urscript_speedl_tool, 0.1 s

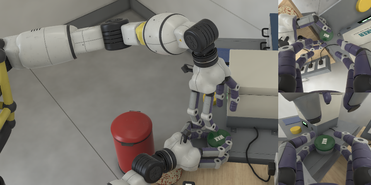R 171 1304 1058, 78 27 56, 58 0 -81, 71, tips 29 -48 235, 29 48 235, -29 53 235, -29 -53 235. L 170 1169 1062, 16 98 -14, 65 0 76, 94, tips 29 60 234, 29 -59 234, -29 -59 234, -29 59 234. Camera 1353, -7 69 72, 100 10 0

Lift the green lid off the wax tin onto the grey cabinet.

speedl(in_tool([-0.002, 0.000, -0.007, 0.00, 0.00, 0.00]), a=5) # right
rq_move(164) # right
set_thumb([0.000, 0.000, 0.000]) # right
set_index([0.000, 0.000, 0.000]) # right
set_middle([0.000, -0.017, -0.011]) # right
set_ring([0.000, 0.010, 0.000]) # right
speedl(in_tool([0.013, 0.002, 0.038, 0.00, 0.00, 0.00]), a=5) # left
rq_move(136) # left
set_thumb([0.000, 0.000, 0.000]) # left
set_index([0.000, 0.000, 0.000]) # left
set_middle([0.000, 0.000, 0.000]) # left
set_ring([0.000, 0.000, 0.000]) # left
